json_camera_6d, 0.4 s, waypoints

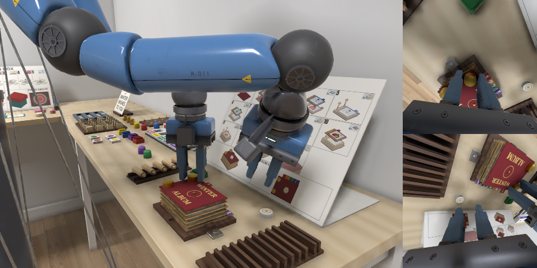R 106 68 520, -7 70 71, -86 -40 31, 24. L -20 86 643, 2 97 26, 97 4 -24, 29. Base. Camera 317, -2 -97 -26
{"right": {"position": [0.106, 0.068, 0.520], "rotation": [-0.499, 0.590, -0.635, -0.864, -0.395, 0.311], "gripper": 0.024}, "left": {"position": [-0.020, 0.086, 0.643], "rotation": [0.247, -0.257, 0.934, 0.969, 0.045, -0.244], "gripper": 0.029}, "base": [0.000, 0.000, 0.000]}

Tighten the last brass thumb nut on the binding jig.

{"right": {"position": [0.106, 0.069, 0.520], "rotation": [-0.499, 0.590, -0.635, -0.864, -0.395, 0.311], "gripper": 0.024}, "left": {"position": [-0.019, 0.086, 0.642], "rotation": [0.259, -0.256, 0.931, 0.966, 0.048, -0.256], "gripper": 0.012}, "base": [0.000, 0.000, 0.000]}
